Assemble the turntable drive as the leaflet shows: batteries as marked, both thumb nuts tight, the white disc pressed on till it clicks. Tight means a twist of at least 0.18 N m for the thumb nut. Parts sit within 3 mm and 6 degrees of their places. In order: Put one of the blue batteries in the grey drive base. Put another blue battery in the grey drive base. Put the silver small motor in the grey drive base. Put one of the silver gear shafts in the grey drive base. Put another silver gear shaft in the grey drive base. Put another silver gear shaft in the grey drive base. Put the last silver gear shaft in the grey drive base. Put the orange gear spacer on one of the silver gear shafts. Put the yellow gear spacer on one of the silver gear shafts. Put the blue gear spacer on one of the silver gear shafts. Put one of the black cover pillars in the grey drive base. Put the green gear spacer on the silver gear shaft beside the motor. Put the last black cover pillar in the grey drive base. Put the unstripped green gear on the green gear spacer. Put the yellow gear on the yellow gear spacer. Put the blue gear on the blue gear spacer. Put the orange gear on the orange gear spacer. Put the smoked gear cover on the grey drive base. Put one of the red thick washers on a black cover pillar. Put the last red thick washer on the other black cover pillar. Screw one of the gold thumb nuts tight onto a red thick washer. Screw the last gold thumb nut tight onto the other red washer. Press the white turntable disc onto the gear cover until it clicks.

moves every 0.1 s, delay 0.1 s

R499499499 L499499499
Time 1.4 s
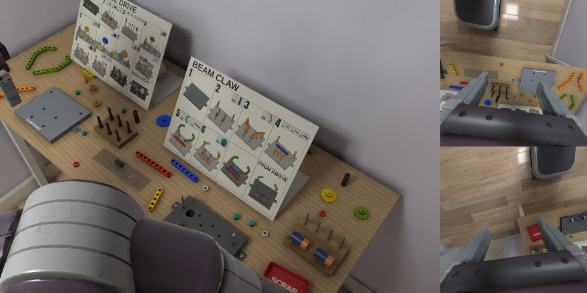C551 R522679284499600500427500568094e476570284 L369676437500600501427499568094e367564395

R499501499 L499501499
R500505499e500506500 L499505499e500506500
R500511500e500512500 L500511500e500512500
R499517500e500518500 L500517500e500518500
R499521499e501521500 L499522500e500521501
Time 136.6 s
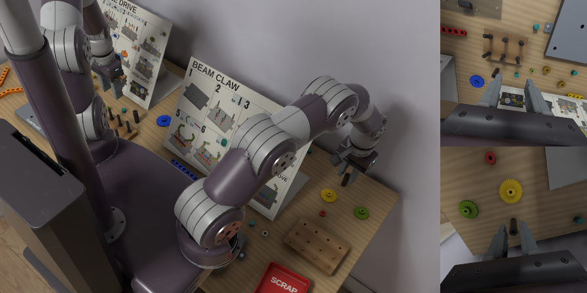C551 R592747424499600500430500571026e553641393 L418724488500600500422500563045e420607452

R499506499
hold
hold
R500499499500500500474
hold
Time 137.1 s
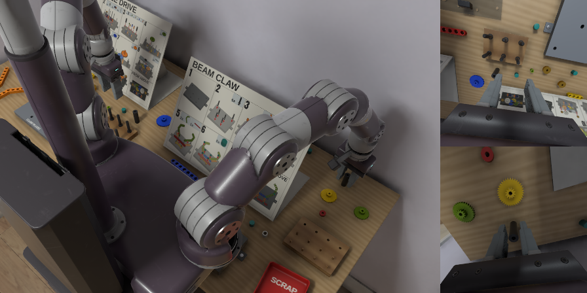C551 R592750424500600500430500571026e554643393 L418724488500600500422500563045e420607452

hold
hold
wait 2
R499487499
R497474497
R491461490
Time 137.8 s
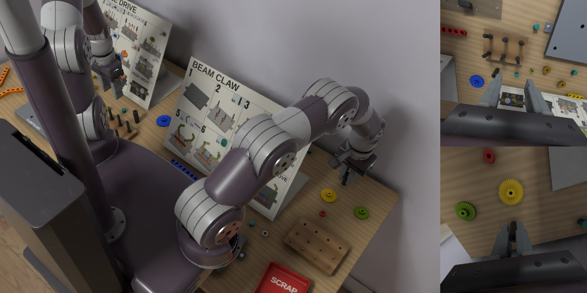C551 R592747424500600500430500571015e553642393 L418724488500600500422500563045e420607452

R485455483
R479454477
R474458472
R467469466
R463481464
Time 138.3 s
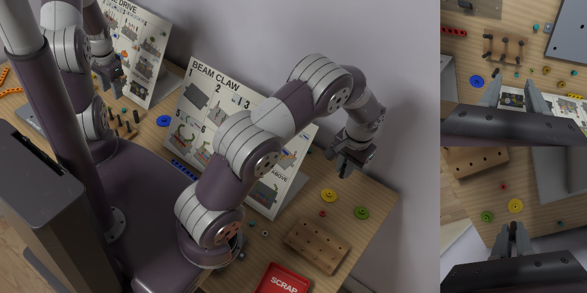C551 R582725413501600501430500571015e544621384 L418724488500600500422500563045e420607452

R459490465
R456495469
R453498473
R450500477
R448502481
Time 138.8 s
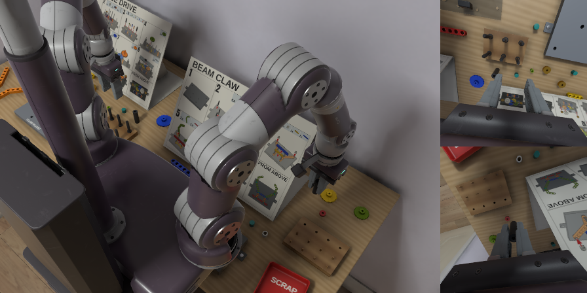C551 R560721397500600500430500571015e530607374 L418724488500600500422500563045e420607452

R450503485
R459503489
R471502493
R484501496
R494501498
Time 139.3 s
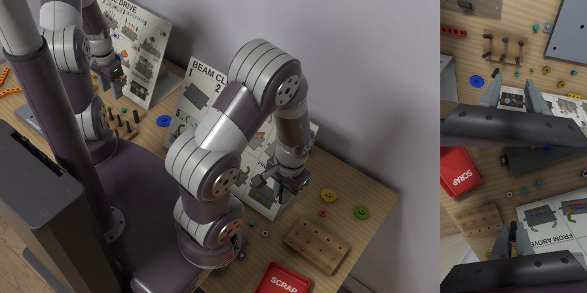C551 R539723391500600500429500571015e518603370 L417724488500600500422500563045e420607452

R500500499500500500500
hold
hold
B499500500
B493502500
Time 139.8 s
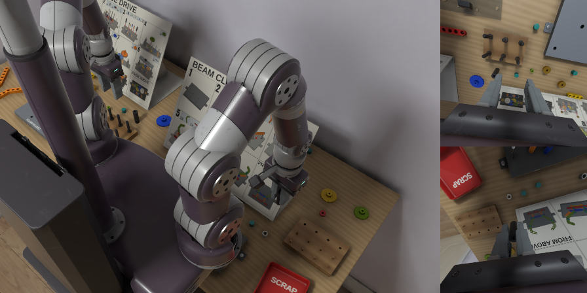C551 R539723391500600500429500571015e518603370 L417724488500600500422500563045e420607452

B480504500
B466507500
B453510499
R497498497 B445513499
B440513499
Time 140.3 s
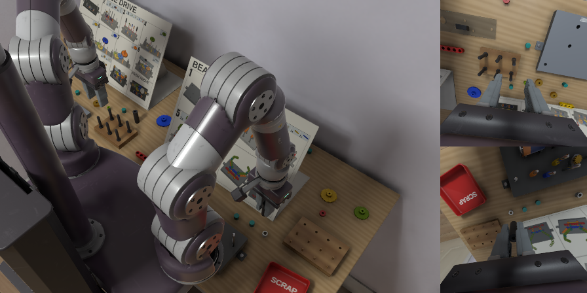C551 R526723381500600500430500571015e507602361 L405724477500600500422500563045e410607443

B440513500
B444512500
B451511500
B461509499
B474506499
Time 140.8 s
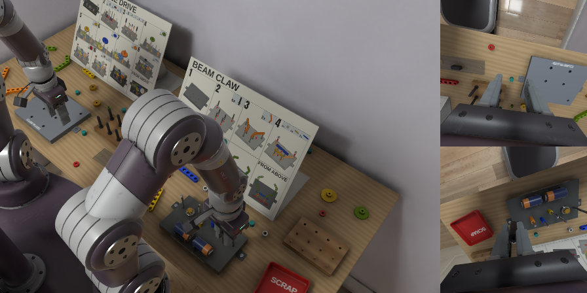C551 R503723362500600500430500571015e484603343 L382724459500600500423500563045e386607425

B489502500
hold
hold
hold
hold
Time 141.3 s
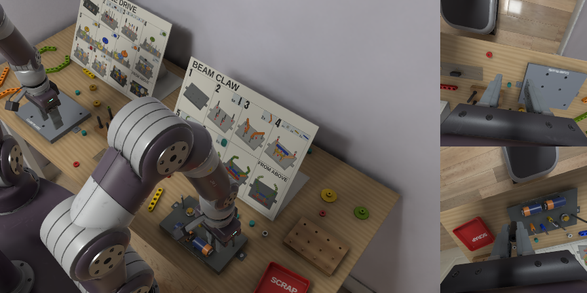C551 R500723360500600500430500571015e479603338 L379724457500600500423500563045e381607421

hold
hold
hold
R507499508
R514499516
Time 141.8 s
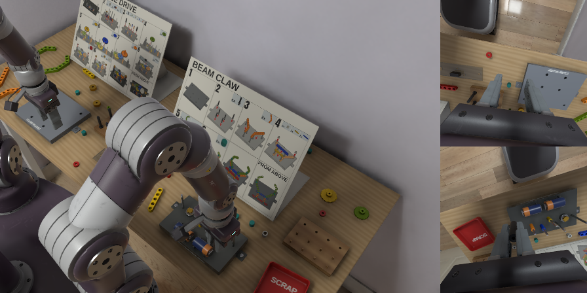C551 R500723360500600500430500571015e478603338 L379724456500600500423500563045e381607421

R520499524
R523500528
R518506521
R510512511
R503509503
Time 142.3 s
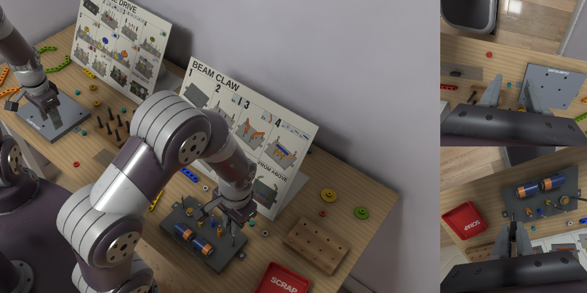C551 R509725371499600499430500571015e485607346 L379724457500600500423500563045e381607421

hold
hold
hold
hold
R500501498
R501503497500500501500
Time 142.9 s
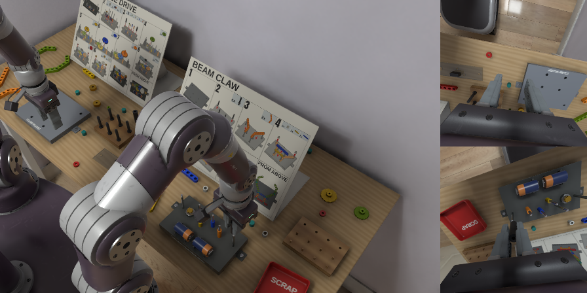C551 R510726372500600500430500571015e486608347 L379724457500600500423500563045e381607421

R501504497
R500505498
R500505499
R500505499
R500504499
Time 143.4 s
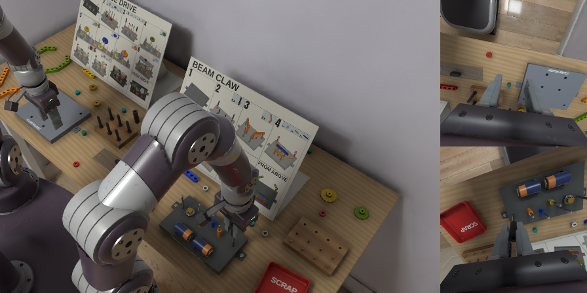C551 R510729371499600500430500571015e488610348 L379724457500600500423500563045e381607421

R500504499
R500505499
R500505499
R500505500
R500505500
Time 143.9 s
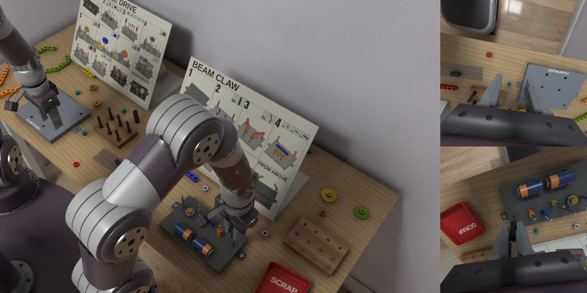C551 R510732371499600500430500571015e489612349 L379724457500600500423500563045e381607421

R500505499
R500505499
R500505499
R500505499
R500504499
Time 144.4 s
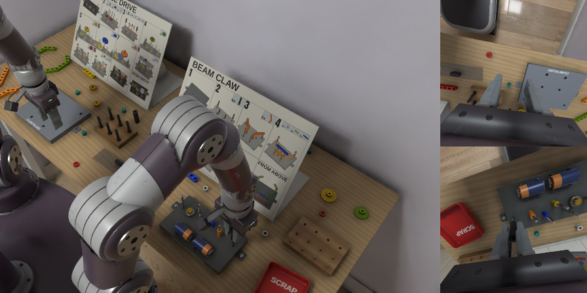C551 R510735371499600500430500571015e490614351 L379724457500600500423500563045e381607421

R500504499
R500505499
R500505499
R500505500
R500505500
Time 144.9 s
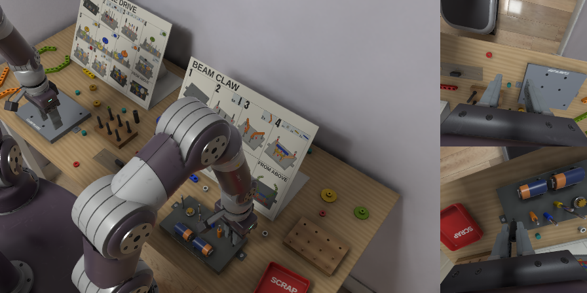C551 R510737371499600500430500571015e492616352 L379724457500600500423500563045e381607421

R500505499
R500505499
R500505499
R500505499
R500505499
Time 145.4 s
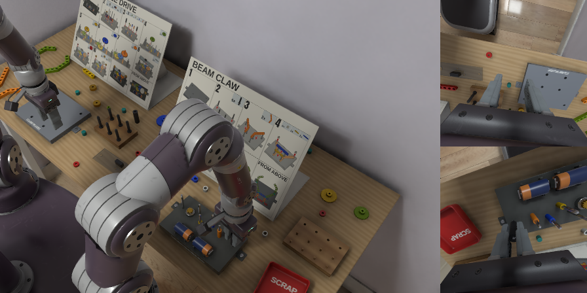C551 R510740371499600500430500571015e493618353 L379724457500600500423500563045e381607421

R500505499
R500505499
R500505499
R500505499
R500504499
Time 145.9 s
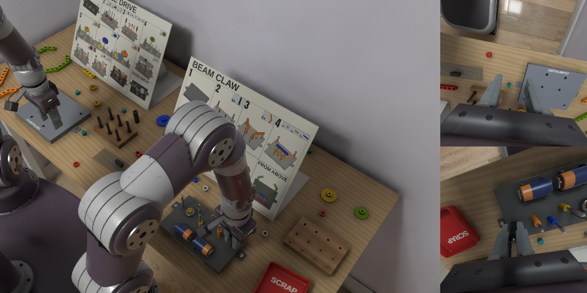C551 R510743371499600500430500571015e494620355 L379724457500600500423500563045e381607421

R500502499
hold
hold
R500501499500500500514 L507499508500503500480
R500499499500500500508 L514500519500507500500
R500488499 L521501530500510500500
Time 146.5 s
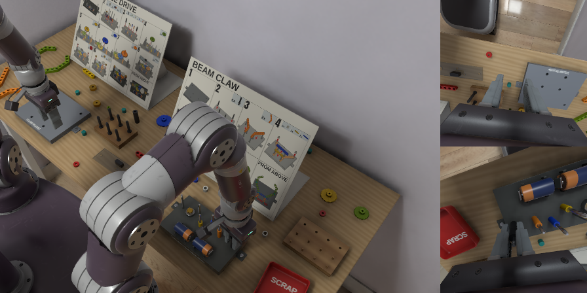C551 R510744371499600500430500571016e495621355 L380724458500600500424500565026e382608421

R500474499 L526501538500512500500
R500460496 L529501542500514500500
R502453490499499500500 L530501543501515499500
R507459474499497500500 L531501544501515499500
R512471457499495501500 L532503544501515499500
